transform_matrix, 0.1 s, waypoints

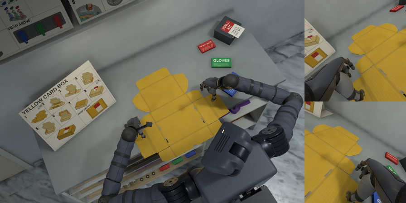R 489 -182 888, -16 22 -96, 98 17 -12, 47, tips 15 5 123, 15 89 124, 6 44 74, -10 40 66, -21 39 60. L 479 215 888, -15 -23 -96, -99 12 12, 45, tips 15 -4 123, 15 -85 120, 6 -44 74, -10 -40 66, -21 -39 60. Base. Camera -132 301 2530, 40 -11 -91, -45 -89 -9
right matrix: -0.140 0.977 -0.160 0.489 0.960 0.174 0.221 -0.182 0.244 -0.123 -0.962 0.888; gripper: 0.047; thumb: 0.015 0.005 0.123; index: 0.015 0.089 0.124; middle: 0.006 0.044 0.074; ring: -0.010 0.040 0.066; little: -0.021 0.039 0.060
left matrix: -0.088 -0.985 -0.148 0.479 -0.965 0.122 -0.234 0.215 0.249 0.122 -0.961 0.888; gripper: 0.045; thumb: 0.015 -0.004 0.123; index: 0.015 -0.085 0.120; middle: 0.006 -0.044 0.074; ring: -0.010 -0.040 0.066; little: -0.021 -0.039 0.060
base: 0.000 0.000 0.000

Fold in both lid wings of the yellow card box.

right matrix: -0.109 0.978 -0.176 0.532 0.949 0.154 0.273 -0.173 0.294 -0.137 -0.946 0.884; gripper: 0.032; thumb: 0.016 0.016 0.111; index: 0.015 0.079 0.114
left matrix: -0.058 -0.985 -0.161 0.523 -0.955 0.101 -0.279 0.209 0.291 0.137 -0.947 0.884; gripper: 0.033; thumb: 0.016 -0.015 0.107; index: 0.015 -0.081 0.113; ring: -0.010 -0.041 0.066
